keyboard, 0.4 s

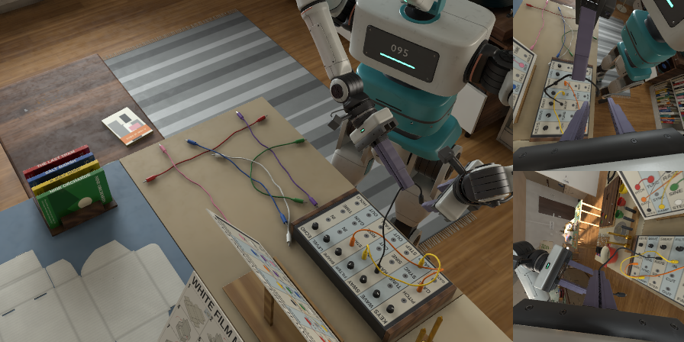R 337 979 838, 49 46 -74, -25 89 38, 2. L 410 1013 823, -7 84 54, 67 -36 65, 45. Base. Camera 1325, 0 75 67, 100 0 0

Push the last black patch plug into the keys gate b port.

R> x2 L> f4 w3 k1
